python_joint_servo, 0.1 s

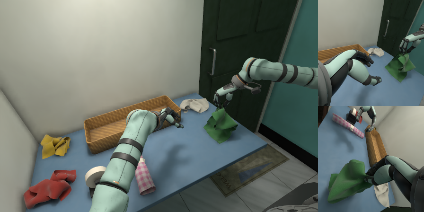R joints 72 50 -49 101 94 -76 30, 553 -75 933, 2 2 -100, 60 80 3, 0, tips 12 30 105, 17 41 105, 4 42 105. L joints 48 62 -30 103 110 -54 50, 541 146 951, -20 -74 -64, -97 26 1, 43, tips 12 -11 104, 18 -67 105, 3 -67 105. Torso joints 197. Base. Camera 98 397 1370, 77 -30 -56, -42 -91 -8
right.servo_j([1.254, 0.877, -0.854, 1.765, 1.637, -1.320, 0.519])
right.gripper.move(0.000)
right.move_thumb(0.012, 0.030, 0.105)
right.move_index(0.017, 0.041, 0.105)
right.move_middle(0.004, 0.042, 0.105)
left.servo_j([0.830, 1.078, -0.526, 1.801, 1.923, -0.946, 0.869])
left.gripper.move(0.043)
left.move_thumb(0.012, -0.011, 0.104)
left.move_index(0.018, -0.067, 0.105)
left.move_middle(0.003, -0.067, 0.105)
torso.move(0.197)
base.move(0.000, 0.000, 0.000)

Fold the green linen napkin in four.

right.servo_j([1.305, 0.898, -0.835, 1.770, 1.735, -1.358, 0.501])
right.move_thumb(0.015, 0.053, 0.096)
right.move_index(0.016, 0.027, 0.098)
right.move_middle(0.004, 0.035, 0.101)
left.gripper.move(0.044)
left.move_middle(0.003, -0.068, 0.105)
